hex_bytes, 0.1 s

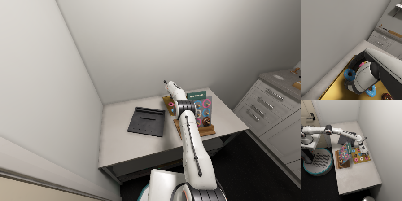R 264 821 892, -8 97 25, 90 -3 44, 49, tips 21 31 177, 34 101 178, 9 103 178, -14 58 90, -31 56 82. Base. Head 8 45. Camera 848, 0 70 71, 100 0 0

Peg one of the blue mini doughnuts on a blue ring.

8278097338138057E9C03800800800800800800800800800800800800800800800800800800800800
